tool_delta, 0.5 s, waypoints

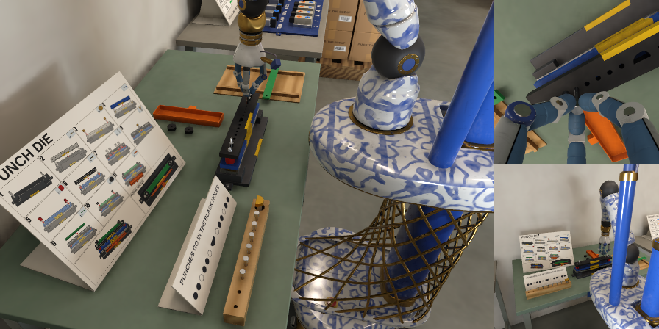R 4 564 963, -4 100 2, -95 -3 -31, 6, tips 0 -10 146, 9 6 146, -11 6 146. Base. Camera 1530, 0 66 75, 100 0 0

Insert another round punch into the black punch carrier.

R500499529500500500494t500511494i485491490m516493491 B500500500
